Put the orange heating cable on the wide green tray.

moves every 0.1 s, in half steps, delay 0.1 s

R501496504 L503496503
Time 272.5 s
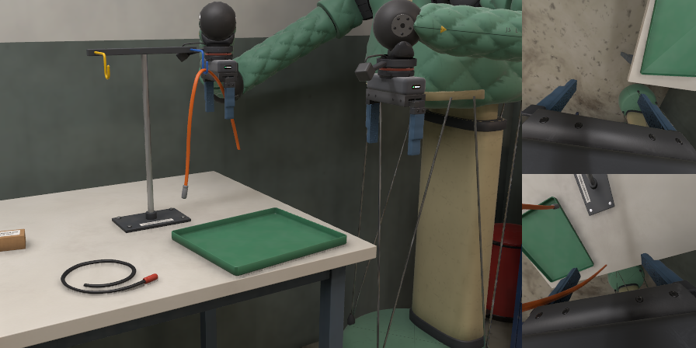C515 R476561615500600500455500590110e475555731 L561562523500600500456500590110e687516529

hold
hold
R501498501
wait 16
R506498503499500499500e496490493 L494494508503498500500
R511500501500498497500e493486495 L482490516507494502492
R520502498500498494500e489478494 L463484525513488502500
R529504496499496493500e486472497 L449478533518484502489
R534504496498496489500e485472498 L436474542524482502500
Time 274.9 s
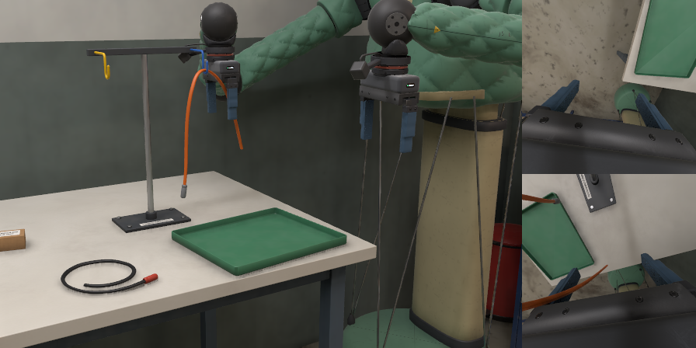C515 R478562614502600500455501589110e473552732 L557561526499600506451494587102e682523529

R541504498499494487500e487474495 L429470546527478503492e414544495
R547504498498494486500e489476494 L423468552527476503500e419508485
R548502499498494486500e489476494 L423462549527476503493e420516492
R500496506500500500500 L507496502497502500500e494512503
hold
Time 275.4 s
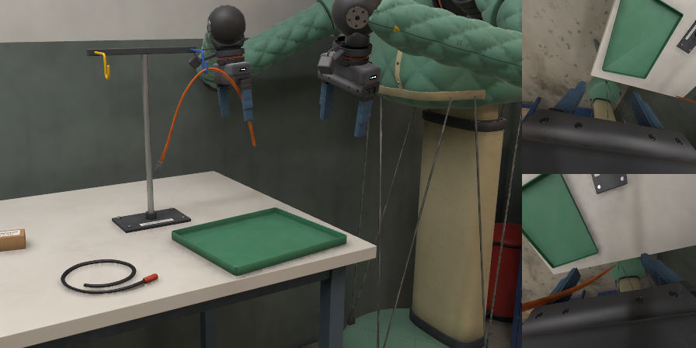C515 R487563612510599499451505587110e470547733 L537554537494595529435474571080e662532527

R504496507 L523502495
hold
R497500508 L501496504
R500496506 L504494504
Re512514481
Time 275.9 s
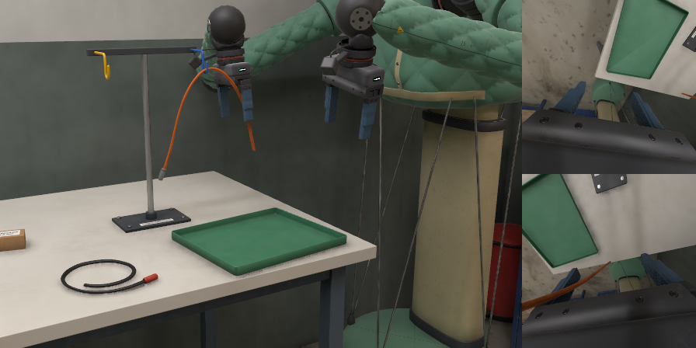C515 R487563612510599500451505587110e470547733 L541556535496597524439479576080e667532528

Re518524478
Re519526477
R503498497
R506500497
hold
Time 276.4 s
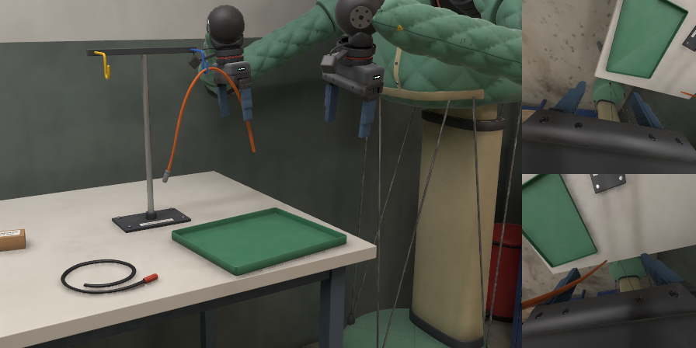C515 R487563613511599500451505587110e473552732 L542555535496597523439479576080e667531528

R501496501
R501496504 L498494507
hold
hold
hold
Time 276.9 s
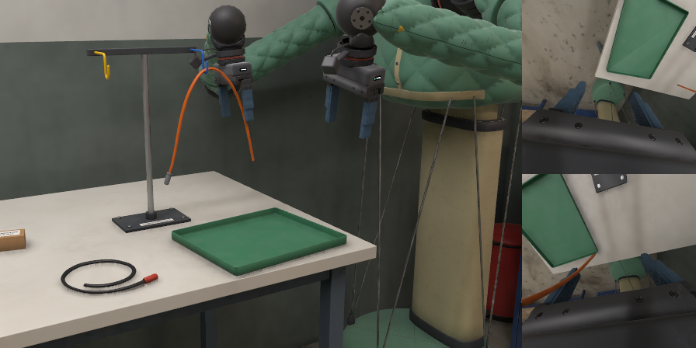C515 R487563612510599500451505587110e473552731 L542555535496597524439479576080e667531528

hold
hold
hold
hold
hold
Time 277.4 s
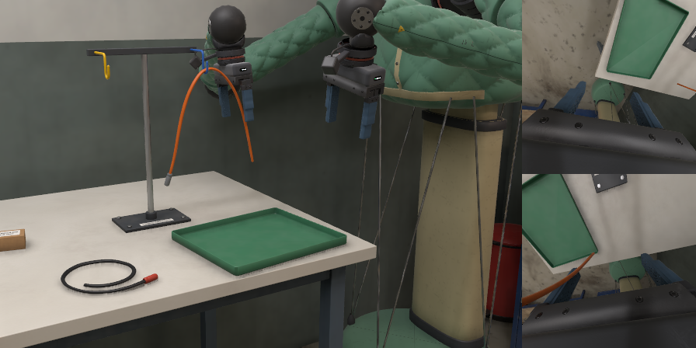C515 R487563612510599500451505587110e473552731 L542555535496597524439479576080e667531528

hold
hold
hold
hold
hold
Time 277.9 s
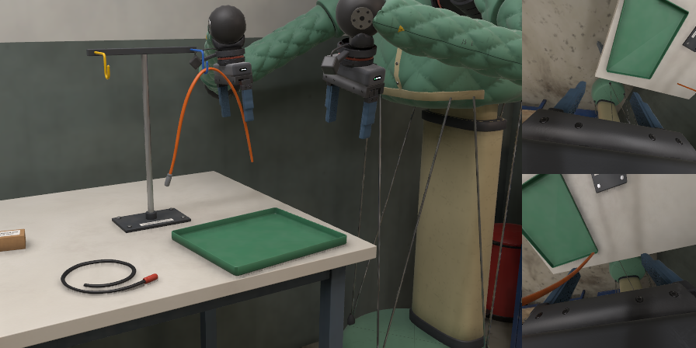C515 R487563612510599500451505587110e473552731 L542555535496597524439479576080e667531528

hold
Re510512488
Re523530481
Re528536477
Re522528480
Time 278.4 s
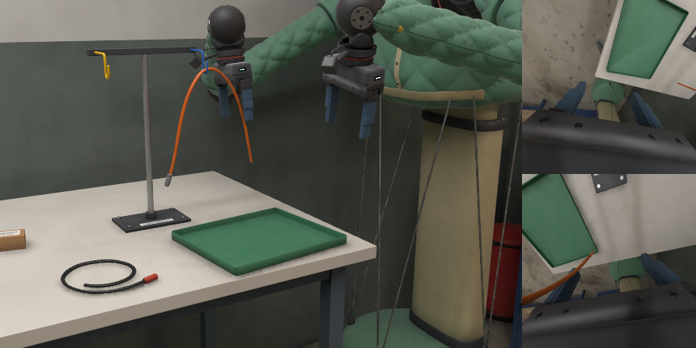C515 R487563612510599500451505587110e475555730 L542555535496597524439479576080e667531528

hold
hold
hold
L494494508503498500500e480508499
L482490513507496499494e470508497
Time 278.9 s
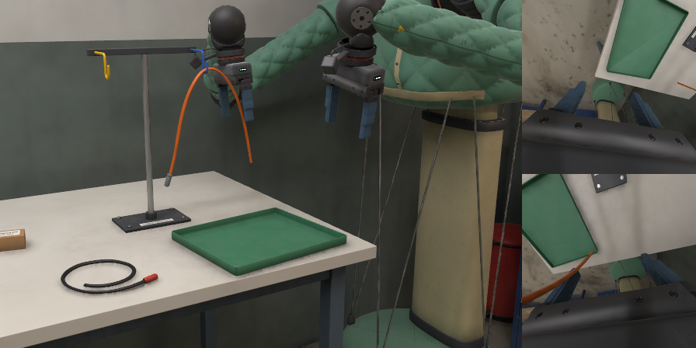C515 R487563612510599500451505587110e478559729 L541555535496597524439479576080e667532528

L465484524513492499500e451512496
R500498503 L448478532518486499494e436512496
L434472541523484498500e421526499
L426468546526482498494e411540506
L421468550528480498500
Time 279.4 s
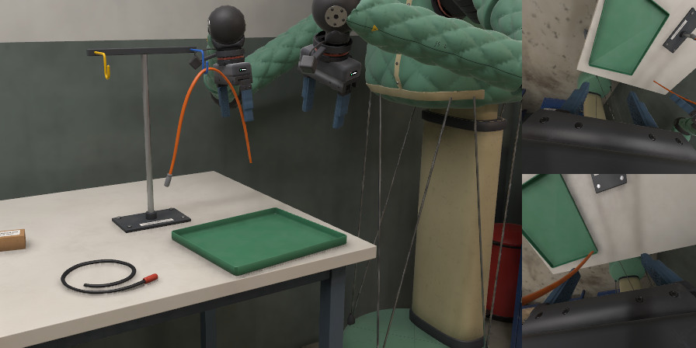C515 R487563612510599500451505587110e478558729 L528551542494592539431468565063e656533527

L421466547528480498494
L423466546528480498500
R503496503 L421466547528480498495
L423466546527480500500
L421466547527480500494
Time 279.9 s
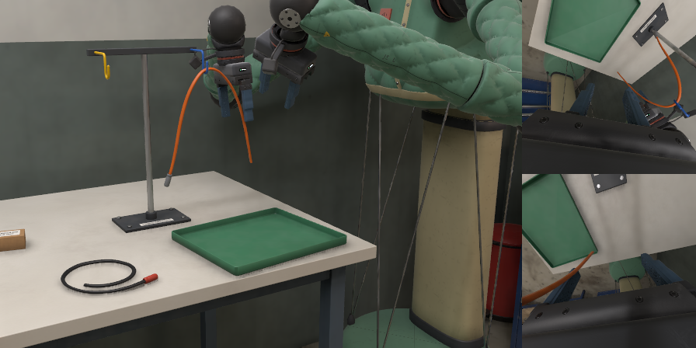C515 R487563612510599500451505587110e478558729 L506542555486579560420456540052e634543530

L421466547528480498500
L422466545527482500494
L420466546527482500500
L422468545527480497496
L430470539524482497500
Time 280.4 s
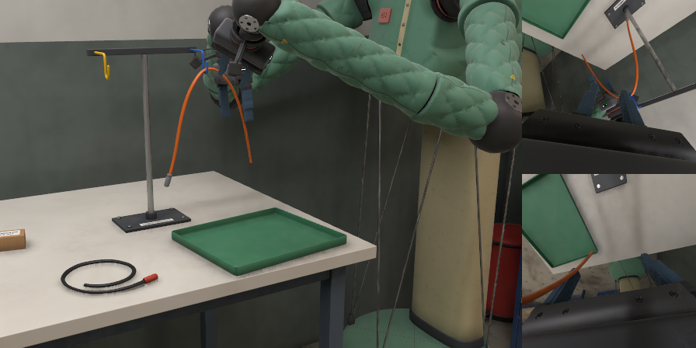C515 R487563612510599500451505587110e478558728 L484534566476561575414451513036e614550537

L442472534521484500500
L461480525514488501500
L477486516508494500500
L490490509504496502500
hold
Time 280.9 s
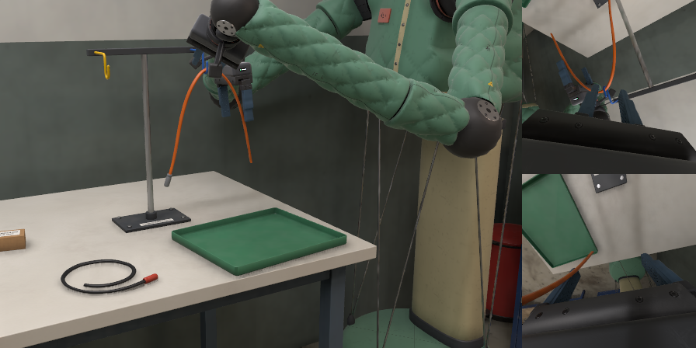C515 R487563612510599500451505587110e478558728 L472529573468550580413451496036e604554542

hold
hold
L500496503
hold
L501494504
L503492506
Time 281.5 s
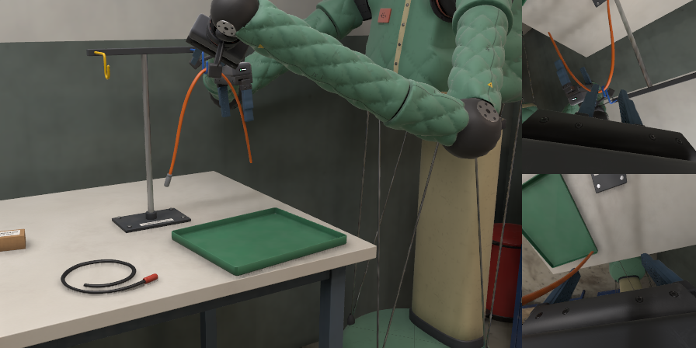C515 R487563612510599500451505587110e478558728 L471529573467550580413451495036e604554542

hold
hold
hold
L498502510499502501500
L495506518500502503500
L489514532498502507500
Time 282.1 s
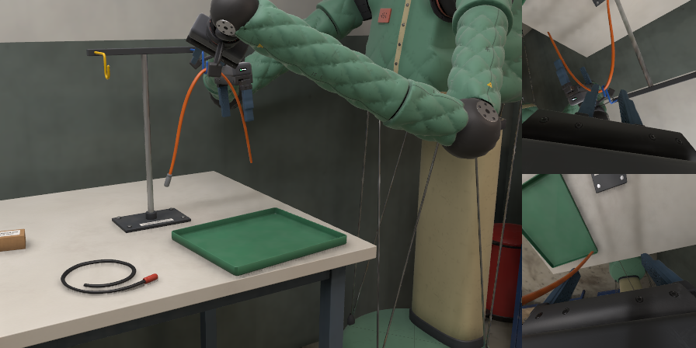C515 R487563612510599500451505587110e478558728 L471529574468550580413450496036e603554542

L484522542497504508500
L482526549497504508500
L481528550497504508500
L484524542497502506500
L487516533497500503500
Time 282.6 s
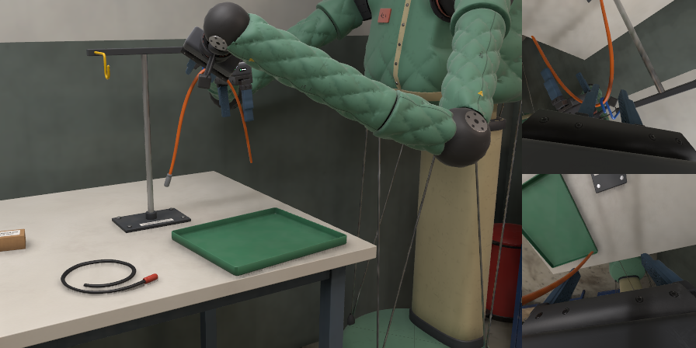C515 R487563612510599500451505587110e478558728 L466537585467550580417444500036e601560547

L493508522
L498504515
hold
hold
L500496503500500500464
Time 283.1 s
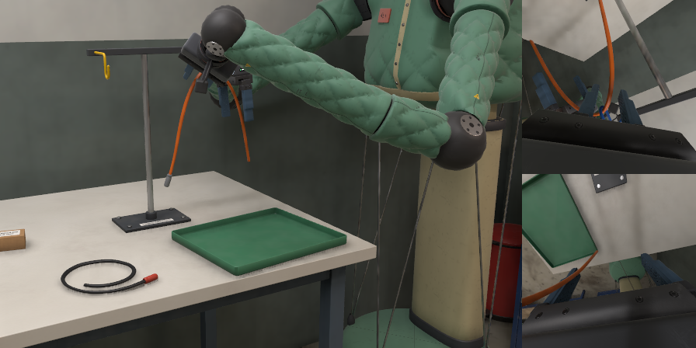C515 R487563612510599500451505587110e478558728 L465539589466550580417444501036e599562549

hold
hold
hold
hold
hold
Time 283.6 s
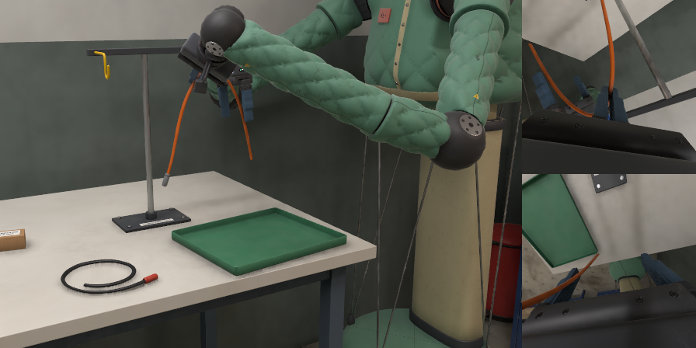C515 R487563612510599500451505587110e478558728 L465539589466550580417444500005e599562549

hold
hold
L503498503
hold
hold
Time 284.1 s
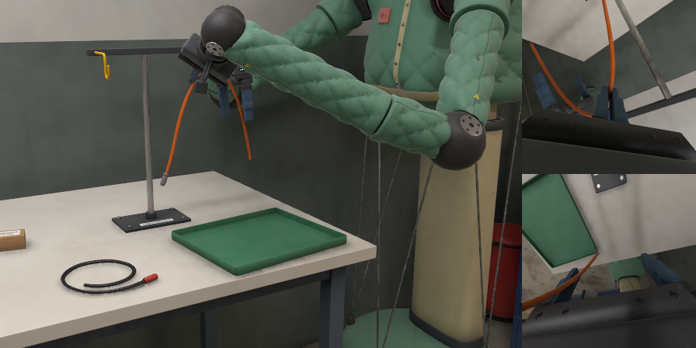C515 R487563612510599500451505587110e478558728 L465539589466550580417444500005e599562549

hold
L500490503
L496484501
L489472497
L486462494
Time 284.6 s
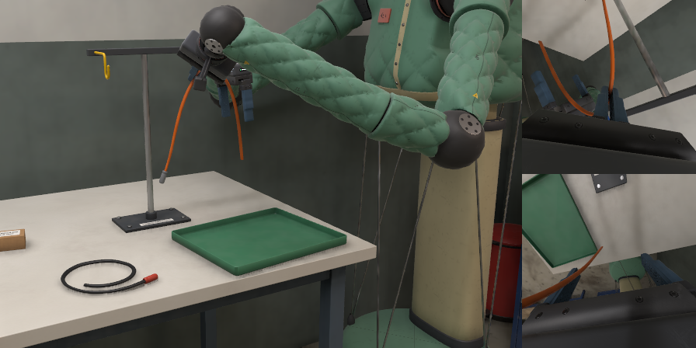C515 R487563612510599500451505587110e478558728 L464537589466550580417444501005e598561549

L485456487
L490458480
L504466469
L520476457499500501500
L538494449496500501500
